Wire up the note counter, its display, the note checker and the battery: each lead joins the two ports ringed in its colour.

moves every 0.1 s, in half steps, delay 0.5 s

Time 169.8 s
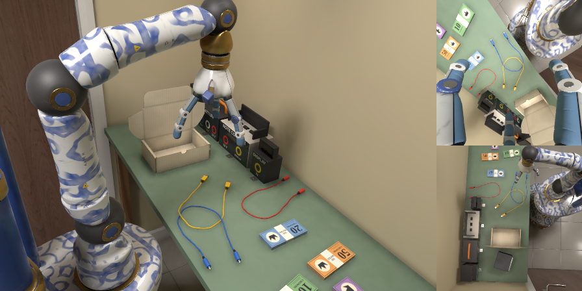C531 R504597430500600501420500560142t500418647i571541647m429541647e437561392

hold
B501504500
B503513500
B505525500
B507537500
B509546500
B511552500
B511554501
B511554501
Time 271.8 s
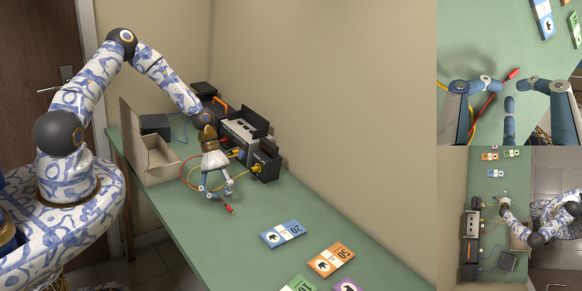C531 R518677466531582451449471419027t500479632i519511633m482511633e438576509

Rt500504501i495498500m504497500
Ri495497500
Rt500504501i496497500m504497500
Rt500503501i496497500m504497500
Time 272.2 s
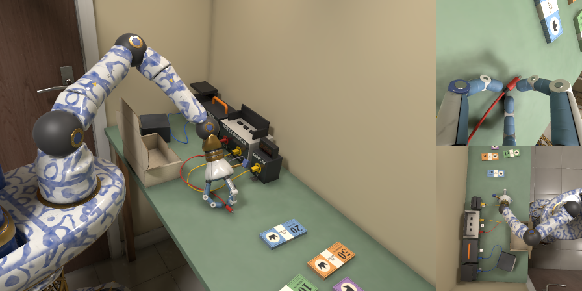C531 R522683462531582452450472418026t500480632i519511633m482511633e443579509

Rt500503501i495497500m504497500
Rt500504501i495497500
Rt500504500i499500500m504497500
Rt500505500i500501500m500499500
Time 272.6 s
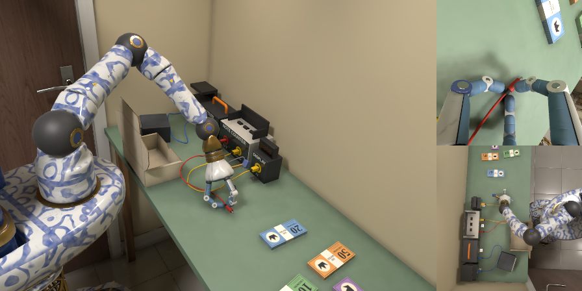C531 R522683462532582453450473418019t500483632i515509633m485509632e444578508

Rt500505500m499500500
Rt500502498i495498497m504497497
Rt500502497i493496496m505496496
Ri494496497
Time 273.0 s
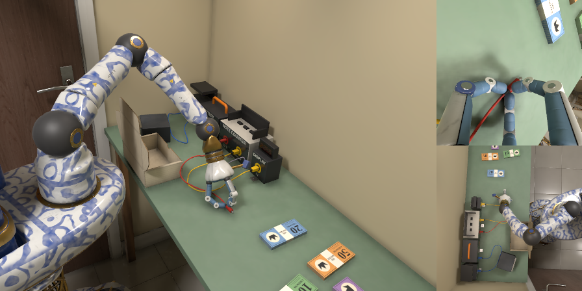C531 R522683461532582453450472418010t500487633i512506633m489507633e444579508

R499502497i497498499
R499496497i499499501
R500484500
R500470500
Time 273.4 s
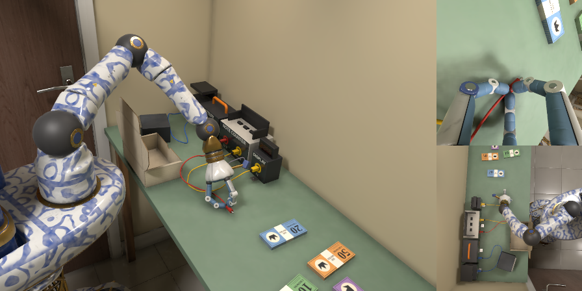C531 R522683462531582452450472418008t500491633i513507632m490507633e443579508

R500460500t500504498i496499499m505496497
R500456500i495498498m506496496
R500470500t500505497i495498497m507495495
Rt500506496i496498497m508494494
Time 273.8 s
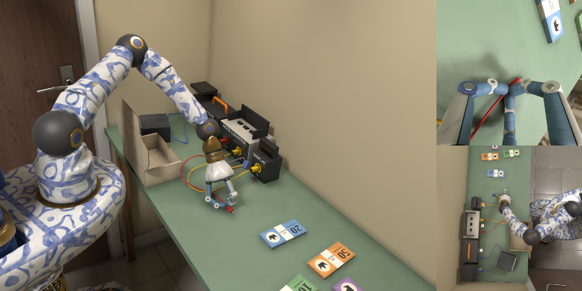C531 R522683461531582452450471418005t500490632i509504630m491506632e443578508

hold
Rt500507496i495497497m509493493
hold
Rt500508495i494496496m510492492
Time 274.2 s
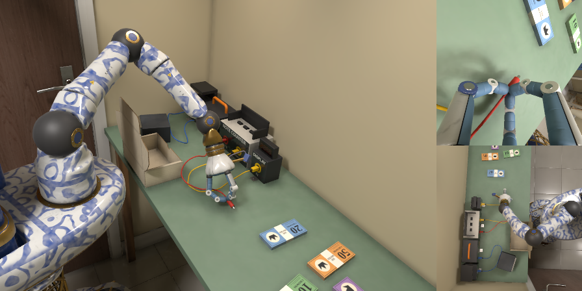C531 R522676461531582452450472418003t500490632i506504630m491506632e441574507

Rt500509494i493496495m511492491
R500502500i492495494m512491490
hold
hold
hold
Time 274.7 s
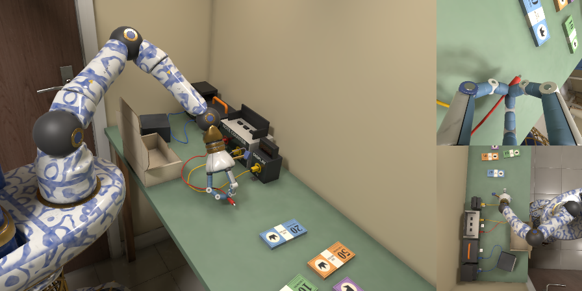C531 R522674461531582452450471418001t500491632i505503629m492506632e440574507

R496492517499492502500
R492484533497484501500
R490476548496476502500
R488472559495470504500
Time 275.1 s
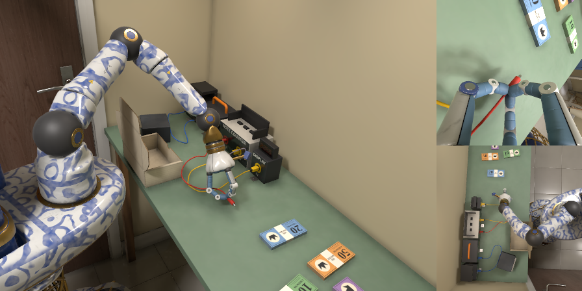C531 R522675461531582452450471418001t500491633i505503629m492506633e440574507

R487468568492466504500
R486464572491464503500e449476498
R485464574492464504500e453474495
R485464574492464504500e454476494
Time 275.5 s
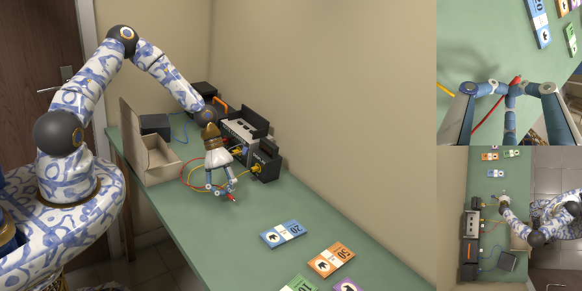C531 R521672467535582454459470414001t500491633i505503629m492506633e435572508

R486464577491462503500
R486464579492462502500
R483464580493464503500
R481468581494464501500
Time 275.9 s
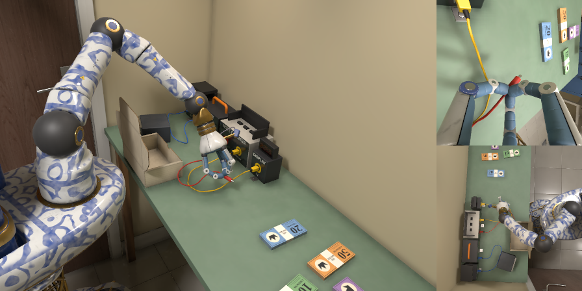C531 R518665482544580460482464408001t500491633i505503629m492506633e425567508

R479474582494462501500
R476482584494462498500
R472490587494462498500e470494495
R466500588497462498500
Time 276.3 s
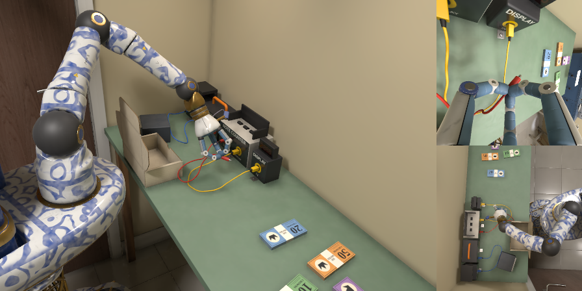C531 R515658497551579467505459409001t500491633i505503629m492506633e418564507

R464512584497464498500t500511492i491495493m514491488
R459524583498462496500t500510493i492495494m513491489
R456532581496462495500
R457538577497462493500t500511492i491494493m514490488
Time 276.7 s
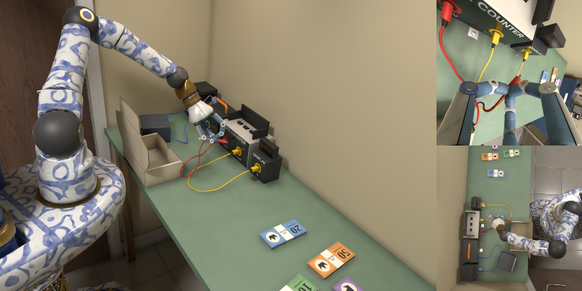C531 R511653515559578478529454416001t500491633i505503629m492506633e410561505

R459542576499464494500t500510493i492495494m513491489
R464546577498464496500t500511492i491494493m514490488
R474546572498466496500t500512491i490493491m515489486
R487544563498472496500t500513490i488492490m517488485
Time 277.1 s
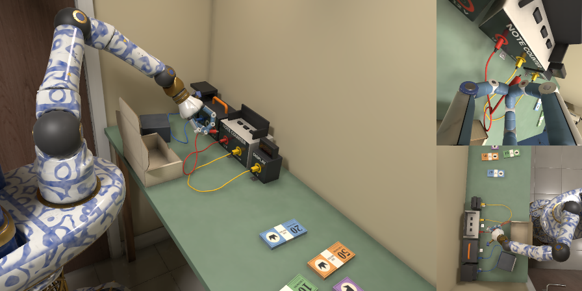C531 R502657535565576494551450430001t500491633i505503629m492507633e402564507

R507538548499482497500t500514489i487492489m518488483
R519530534
R516516515
R505506503502498501500t500513491i489493491m516489486
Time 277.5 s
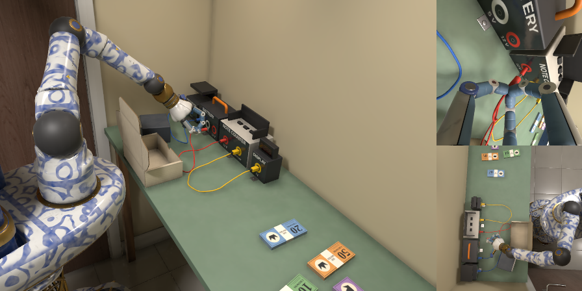C531 R494666552568573510565447446001t500491633i505503630m492506633e397572510

Rt500511493i492495494m513491489
hold
Rt500511492i491494493m514490488
R505500503500502500500
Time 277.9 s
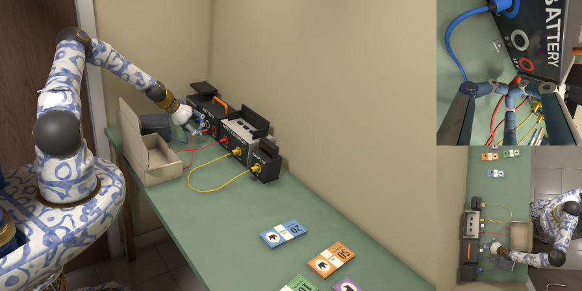C531 R497673560568572514568445452000t500491633i505503630m492506633e400579514

R512500508499504502500
R517502511498504503500e527500503
R517500511498504503500e528502504
R515500510e521504504
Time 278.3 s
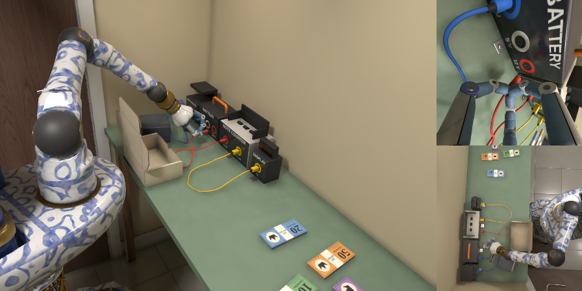C531 R496673560567572515569446452000t500492633i505504630m492507634e401578514

R512500508e515504503
R510500507
R510500507
R512500508
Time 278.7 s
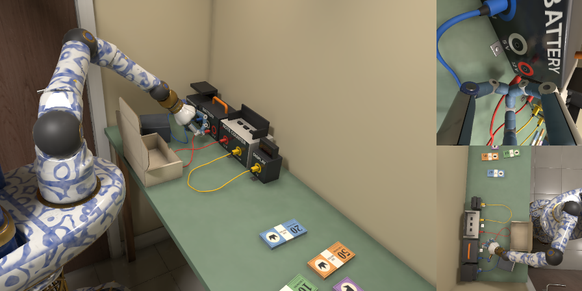C531 R499673561567573513569446451000t500492633i505504630m492507634e404579514

R514500507
R513498506i490494492m515490487
Rt500513490i489493490m516489485
R508500503t500514489i487492489m518488483
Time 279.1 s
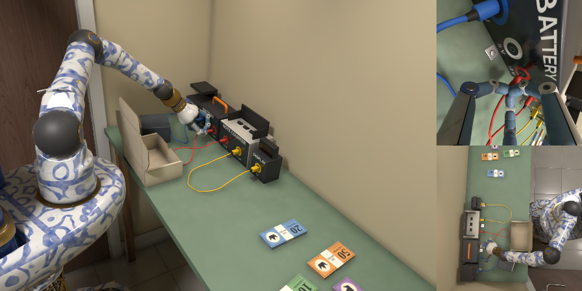C531 R502673563566574512569446451000t500492633i505504630m492507634e408580515

Rt500515488i487492488
hold
R509500504
R514500507
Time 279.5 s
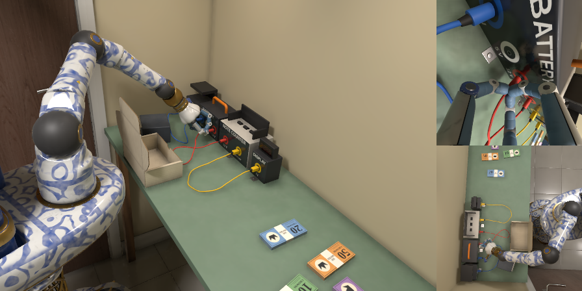C531 R503673564566574512569446451000t500491633i505503630m492506634e409580515

R519502508
R518502509
R521498512
R524498514
R524500514
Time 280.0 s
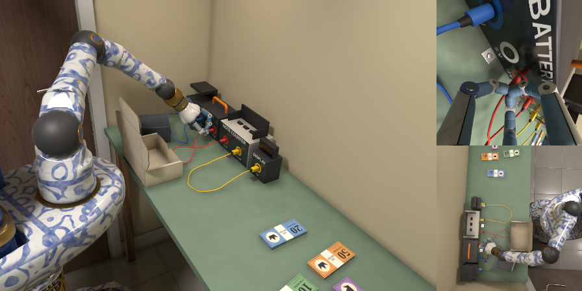C531 R503673564566574512569446451000t500492633i505504630m492506634e409580515

hold
R518500509
R509500504
R506500502
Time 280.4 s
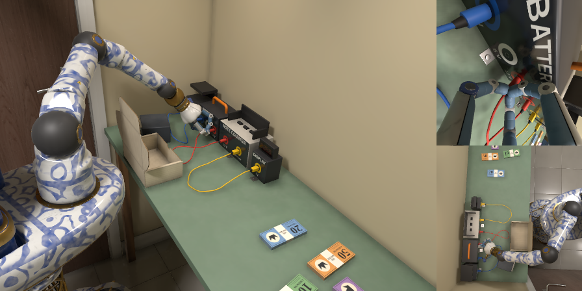C531 R504673565566574512569446451001t500491633i503503629m491506634e411581516

hold
hold
R507500500
R504500501t500515490
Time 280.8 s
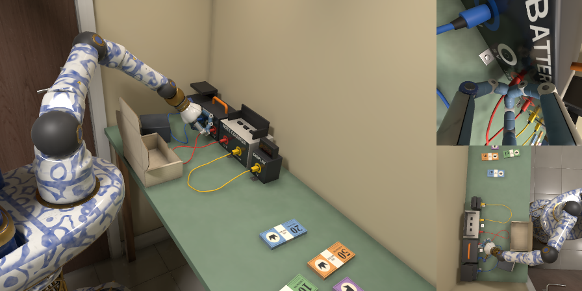C531 R504673565566574512569446451001t500491633i503503629m490506634e411581516

Rt500510493i493495494m514491488
Rt500500497i503501500m504497495
Rt500493500i510505503m496502499
Rt500493500i510505503m494503499
Rt500494501i511506504m494503500
Ri510505504
Ri509504503m499500500
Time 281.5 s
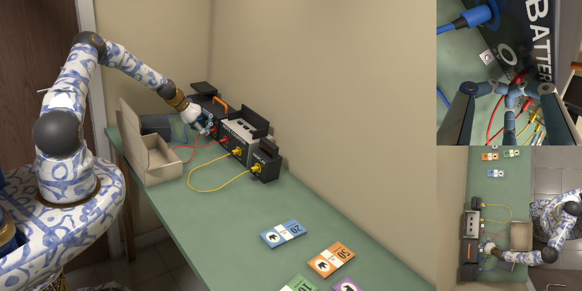C531 R504673565567574512569446451001t500491633i504503630m491506634e410581516

Ri509504503
hold
Ri509504504
Ri510505505
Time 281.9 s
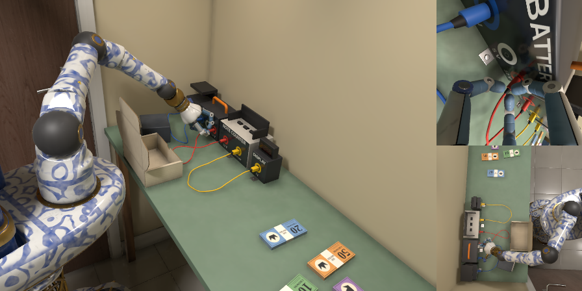C531 R504673564567573512568446451014t500484633i511507631m486508632e410581516

hold
R502494501i511505505
R492480495
R480462487499500502500
R467450478499490509500
R455450473496480517500t500497500i501501499m497502500
R449458469497474522500t500491499i502502497m492505500
R444468465498470525500t500486500i505504497m488507500
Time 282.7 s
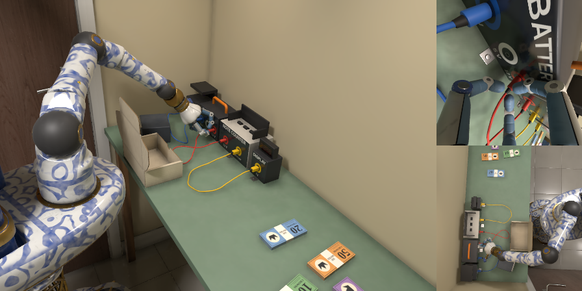C531 R503673564567573513568446451017t500483633i514508632m485508632e409580515

R444480461500468526500t500485504i510506504m485509506
R450488455498470525500t500485511i514508512m485509513
R454494450496470524500t500483513i515509513m486508512
R454494446496468524500t500483509i515509508m485509508
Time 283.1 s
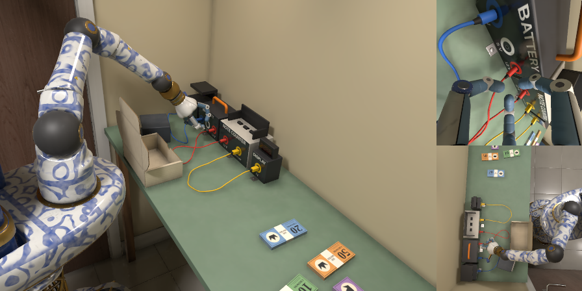C531 R496663560560578518576451458025t500481633i522512635m484509632e410562506

R458494444494466520500m490506503
R461496443491464518500
R461498443486464517500i502501500e495482478
R464498445480466516500t500498500e481492492
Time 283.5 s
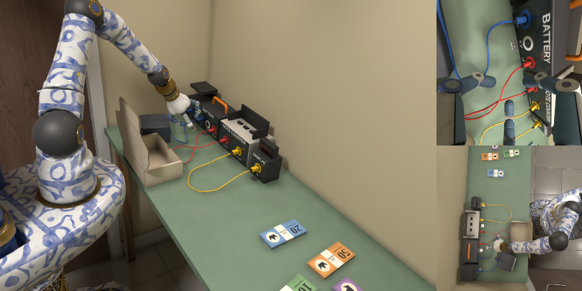C531 R486660553544586527589463474055t500465637i531518639m469518639e416550495

R465498448478468512500t500499500e469500504
R466500449476470511500e463506509
R466500449475470510500e458510516
R468500450473470508500e456514519
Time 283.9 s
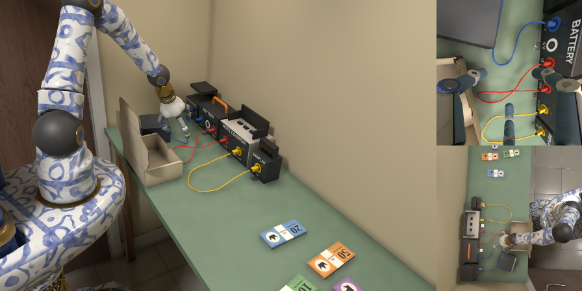C531 R477659541525592531597474498088t500449647i545526647m455526647e419542486

R470498454474470507500e465510513
R471498457477472506500
R473498458482478505500
R474500464487486506500
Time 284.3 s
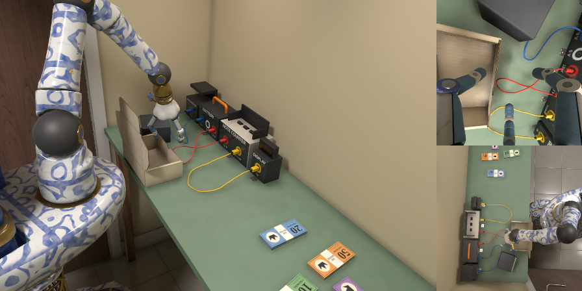C531 R469659530510597522596485523090t500447647i546527647m455526646e414541485

R484500477492492502500
R495500489
hold
R500500500499500502500
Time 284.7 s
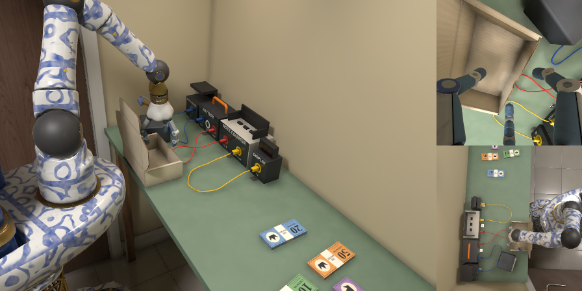C531 R461659519502600505588496547090t500447647i546527647m455526646e407542486

hold
hold
R502518508
R503538514e502528537
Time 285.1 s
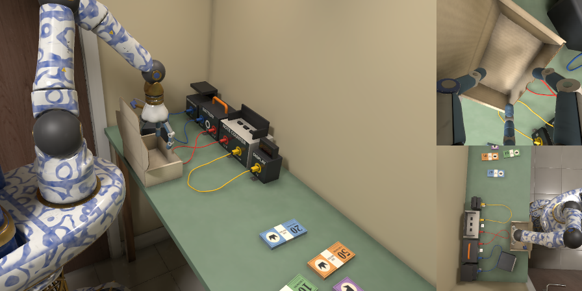C531 R458659515501600500586499551090t500447647i546527647m455526646e406542485

R504554512e500538548
R501562506e500544548
R500560500e499544545
R498554499t500497500i502501500m497501500e495542540
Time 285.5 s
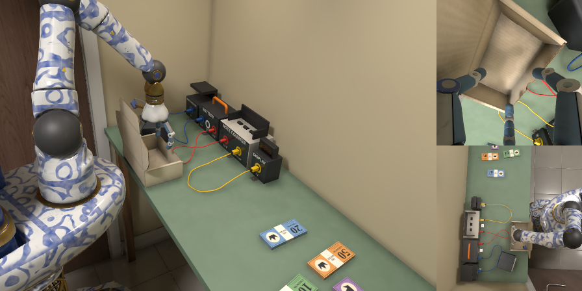C531 R458659515500600500586500551090t500447647i546527647m455526646e406542486

R500544500t500492500i507504500m492504500e492540533
R501534498t500498500i502501500m498501500e490536527
R501518498t500495500i505503500m495503500e492520516
Rt500491500i508505500m492505500e497506505
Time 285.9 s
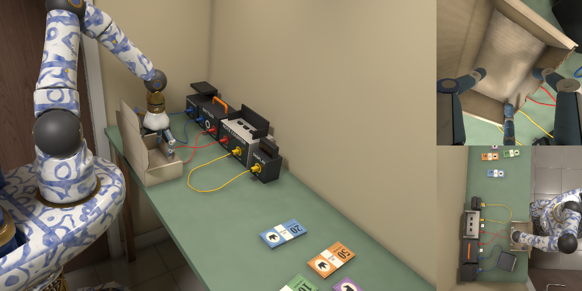C531 R459669517500600499586500551090t500447647i546527647m455526646e406549495

Rt500485500i514508500m487508500
Rt500485500i516509499m486508500
Rt500488500i510506500
hold
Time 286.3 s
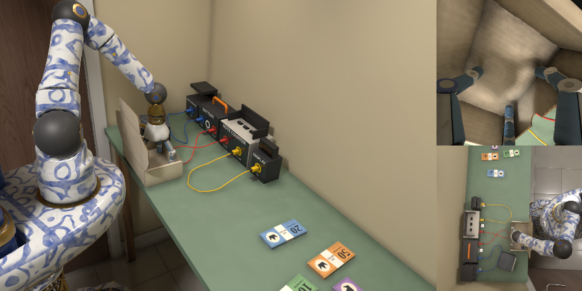C531 R459679517500600499586500552100t500442647i550529647m450529647e405558502

hold
Rt500498499
Ri500500499m499501499
R500498500t500498498m499502499
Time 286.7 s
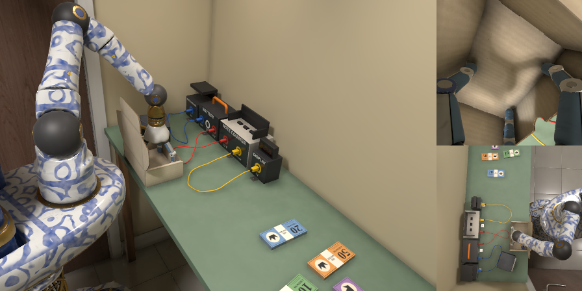C531 R459680517500600500586500552128t500428647i562536647m438536647e404559503

R500492500
R500484500t500497498i501501499
R500472500
R500464500t500496499i501502500
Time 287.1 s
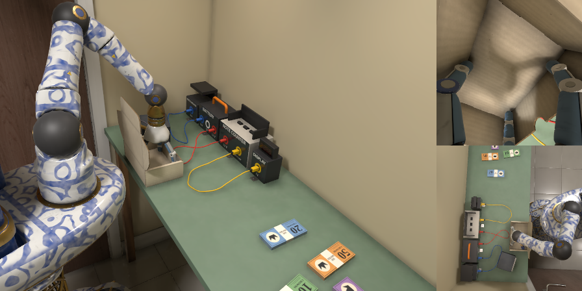C531 R459680517500600500586500552137t500424647i567538647m434538647e404559503

R500462500m498503499
R500464500t500495499
R500478500i501503499m498504499
R500492500
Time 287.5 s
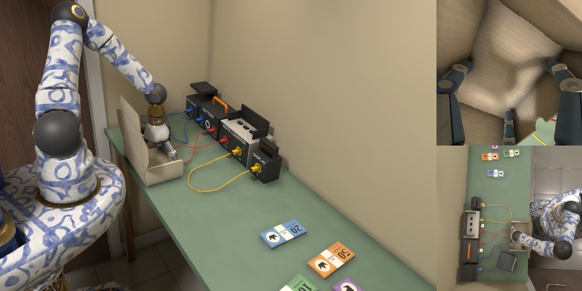C531 R459678517500600500586500552136t500425646i566537647m434537647e403557501

Rm498504499
Rt500495499
R501498498500502500500
R500494500500508500500t500495498i502503499
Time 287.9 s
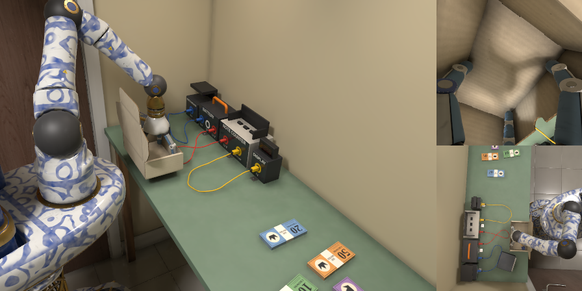C531 R459671517500600500586500552137t500424647i567538647m434537647e401554498

R500488500500516500500t500494498
R500482500500526500500m498504499
R503480499500532500500t500494498
R509480497500536500500
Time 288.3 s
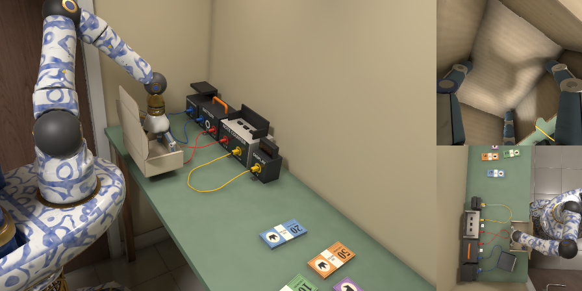C531 R459670517500600500586500551137t500424647i566538647m433538647e401554498

R515482495500538500500
R519486493500540500500t500493497
R522490493500540500500m499504498
R523494494500540500500i502503499
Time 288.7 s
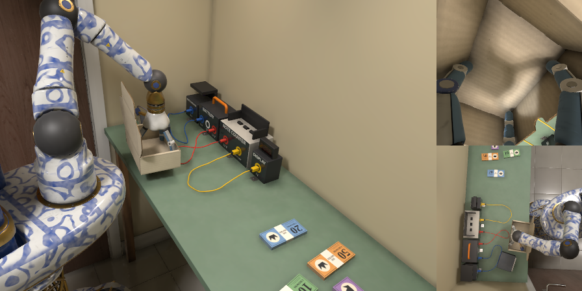C531 R459667517500600500592500539138t500424647i567538647m433538647e399553498

R525498495500540500500
R526498498498540499500i501504499
R525498502498538499500
R522498510500538500500
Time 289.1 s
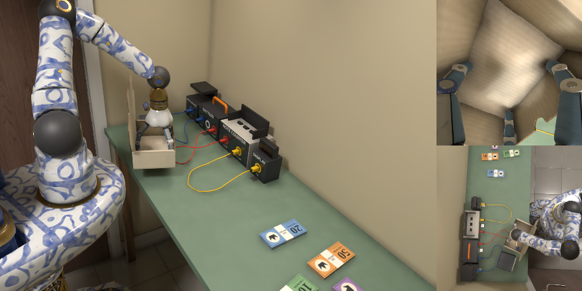C531 R462664516500600500599500511138t500424647i567538647m433538647e398554498

R519498515500540500500t500493498
R515504517500540500500m497504498
R509510515500538500500
R506518513501538498500
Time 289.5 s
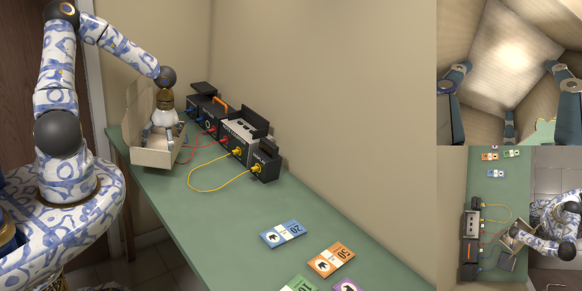C531 R468663516500600500598500479138t500423646i567538647m434538647e400559502

R504522508501540498500m497505499
R503524507500540500500
R502524504500538500500t500493498
R502524501500536500500
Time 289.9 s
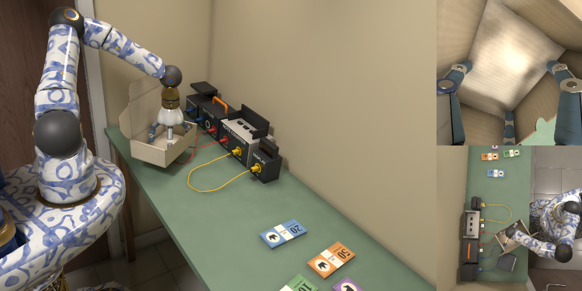C531 R471664519500600500588500452138t500423647i567539647m434538646e401564506

R500522500500536500500
R500522500500530500500
R500524500501522498500
R500530500
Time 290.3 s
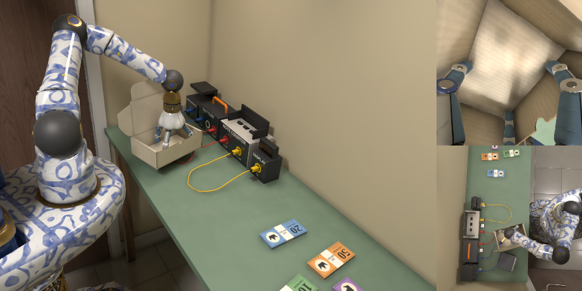C531 R472669520500600500570500429138t500423647i567539647m433539647e401569509

R500530500500504500500
R500520500
hold
Rt500492497m498504498
